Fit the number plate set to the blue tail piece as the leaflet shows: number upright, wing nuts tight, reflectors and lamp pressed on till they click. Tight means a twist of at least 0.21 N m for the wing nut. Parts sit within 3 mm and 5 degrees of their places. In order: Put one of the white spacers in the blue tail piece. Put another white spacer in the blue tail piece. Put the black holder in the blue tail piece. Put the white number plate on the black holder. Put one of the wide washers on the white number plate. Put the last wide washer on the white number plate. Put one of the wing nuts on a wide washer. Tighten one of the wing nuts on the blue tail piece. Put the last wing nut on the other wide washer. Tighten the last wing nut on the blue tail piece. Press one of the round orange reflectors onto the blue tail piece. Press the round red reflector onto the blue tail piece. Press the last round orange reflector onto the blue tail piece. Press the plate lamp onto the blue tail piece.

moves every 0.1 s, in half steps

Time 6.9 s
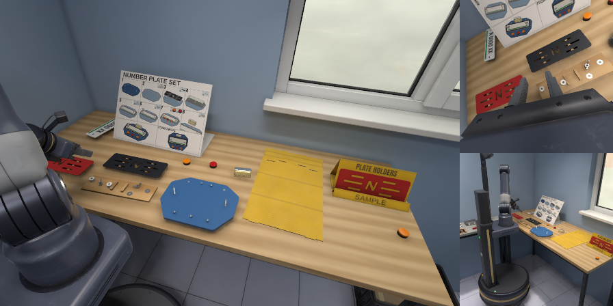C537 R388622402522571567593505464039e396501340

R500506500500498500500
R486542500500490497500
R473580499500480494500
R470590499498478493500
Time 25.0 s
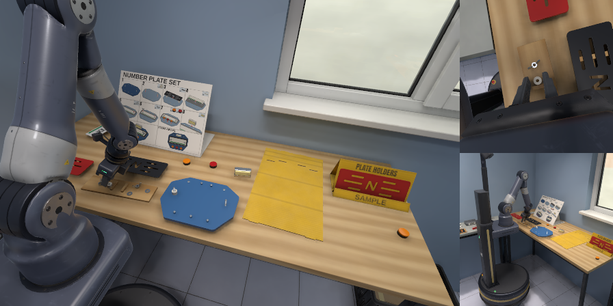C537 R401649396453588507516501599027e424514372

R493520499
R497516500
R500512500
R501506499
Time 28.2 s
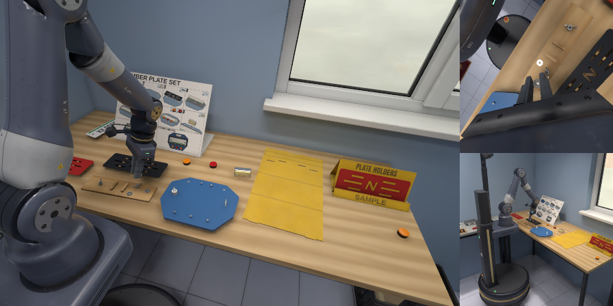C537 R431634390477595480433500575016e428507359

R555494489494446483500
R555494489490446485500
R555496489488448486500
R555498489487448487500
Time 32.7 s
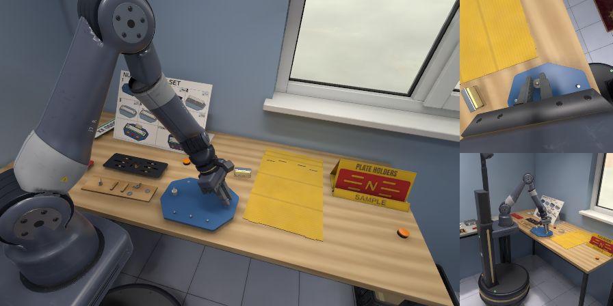C537 R505646376544588484467500406016e454517360

R500508500
R499510499
R499510499
R499508499
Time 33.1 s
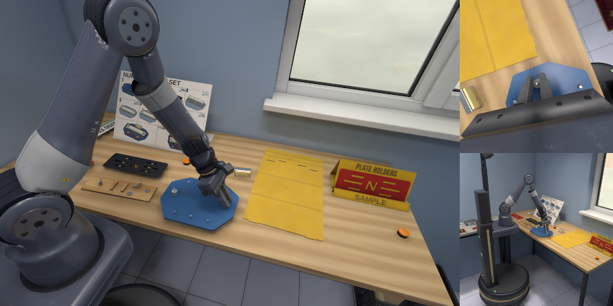C537 R505648376544588484467500406016e455519361

R500508500
hold
hold
R499500499501500501511
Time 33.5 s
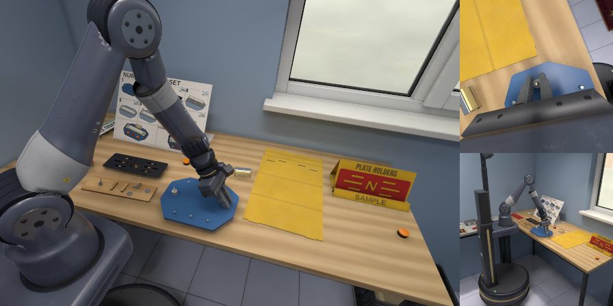C537 R505649376544588484467500406016e456520362

hold
R499500499500500500500
hold
hold
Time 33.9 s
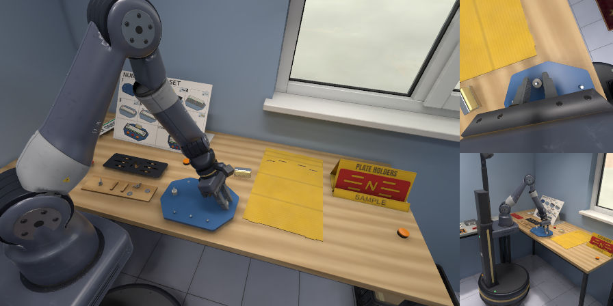C537 R505649376544588485467500405027e456519362

hold
R501476499500500500540
R500454500500500500540
R487440504500500500540
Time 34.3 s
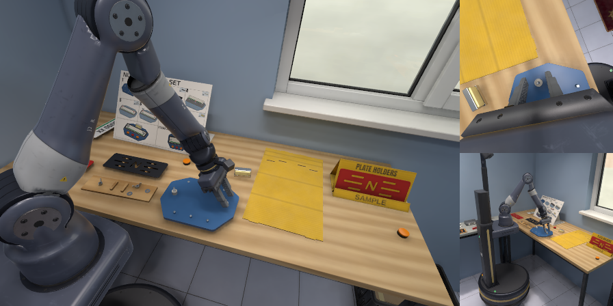C537 R505643376544588485467500406043e453516359

R472438515499500499540
R443454531499498496540
R416474547500498494540
R403486554498498493540
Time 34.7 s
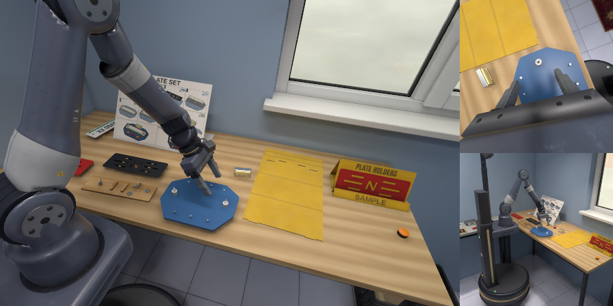C537 R491634384547587484468500405079e441510358

R401490554497496494536
R398494554497496494500
R401496554498498493500
R401498554497498492500
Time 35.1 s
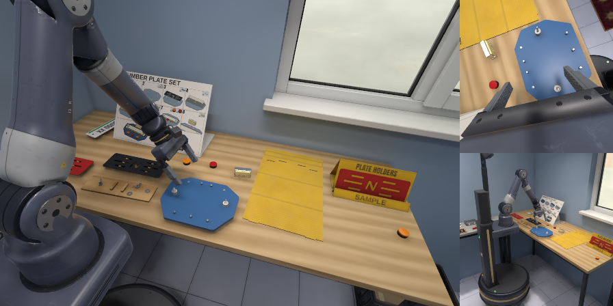C537 R469633396553583484471500404110e428510364

R399500553497496492500
R401502554498496493500
R401506554498496493500
R401512554498496493500
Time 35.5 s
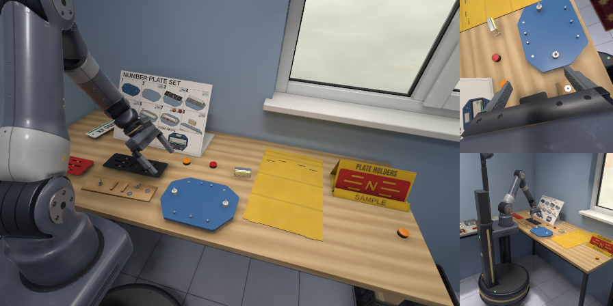C537 R447633408559579484474500404110e414514372

R401516554498498493500
R405520553498498493500
R409522548497498494500
R423522540499498496500
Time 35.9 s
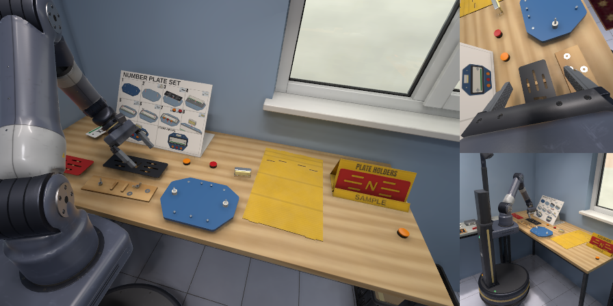C537 R426638419564575483475500403110e401522382

R437520534
R451516528500498500500
R462512522
R479508510
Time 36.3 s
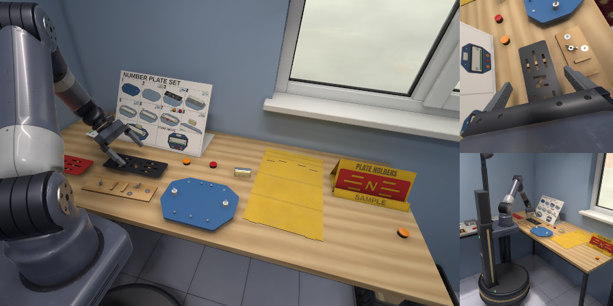C537 R415641425565575484476500403110e393529386

R496502501500500500500
hold
hold
hold
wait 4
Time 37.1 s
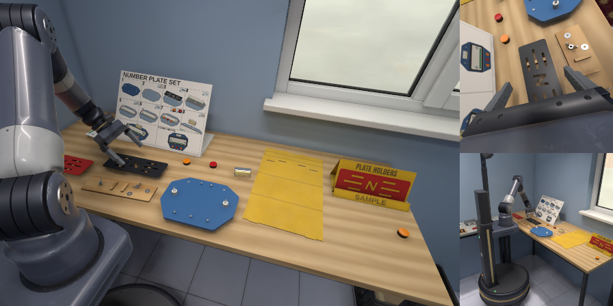C537 R415641425565574484476500403110e392529387

R507516496501500499490
R513532493501498499500
R514536491
R511532491
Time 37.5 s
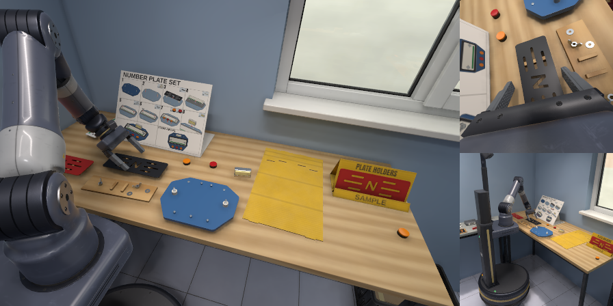C537 R417648424565574485477500403100e392532389

R508526494
R506522494
R503518497
R501514499
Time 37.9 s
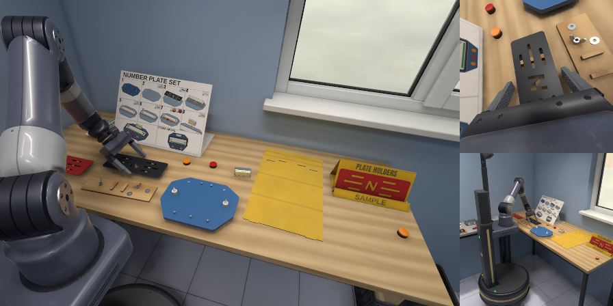C537 R418653424565574485477500403100e392535392

R501506499
hold
hold
R501498499500498500460
R501498499500498500460
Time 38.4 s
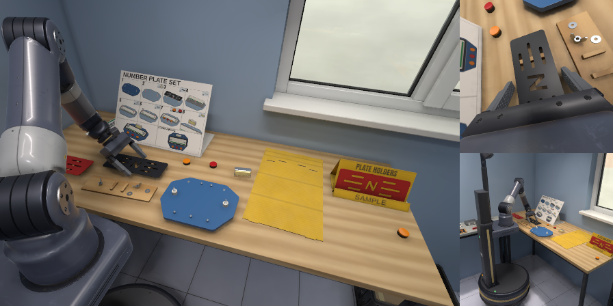C537 R418653424565574485478500403096e392536392

R501498499500500500460
R501498499500500500460
R501500499500500500490
R501500499501500501490
